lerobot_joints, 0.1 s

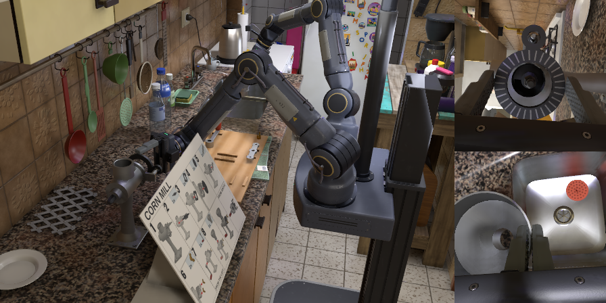R joints 15 17 -33 82 25 53 -59, 477 -525 209, 50 7 -86, 1 -100 -8, 4. L joints -28 61 -33 92 -95 76 56, 590 339 174, 37 93 0, 0 0 -100, 79. Torso joints 551. Base. Camera 68 1459 853, 21 -86 -46, -97 -25 3
{"right_j1.pos": 15.1, "right_j2.pos": 17.1, "right_j3.pos": -33.1, "right_j4.pos": 82.5, "right_j5.pos": 25.5, "right_j6.pos": 53.1, "right_j7.pos": -59.5, "right_grip.pos": 4, "left_j1.pos": -28.4, "left_j2.pos": 60.7, "left_j3.pos": -32.9, "left_j4.pos": 91.5, "left_j5.pos": -94.7, "left_j6.pos": 76.1, "left_j7.pos": 55.7, "left_grip.pos": 72, "t1.pos": 551.3, "forward.pos": 0.0, "left.pos": 0.0, "turn_left.pos": 0.0}

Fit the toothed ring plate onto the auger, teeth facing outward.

{"right_j1.pos": 15.2, "right_j2.pos": 17.1, "right_j3.pos": -33.1, "right_j4.pos": 82.4, "right_j5.pos": 25.6, "right_j6.pos": 53.3, "right_j7.pos": -59.5, "right_grip.pos": 0, "left_j1.pos": -27.5, "left_j2.pos": 60.3, "left_j3.pos": -33.6, "left_j4.pos": 91.8, "left_j5.pos": -95.9, "left_j6.pos": 75.0, "left_j7.pos": 56.2, "left_grip.pos": 60, "t1.pos": 551.4, "forward.pos": 0.0, "left.pos": -0.1, "turn_left.pos": 0.0}
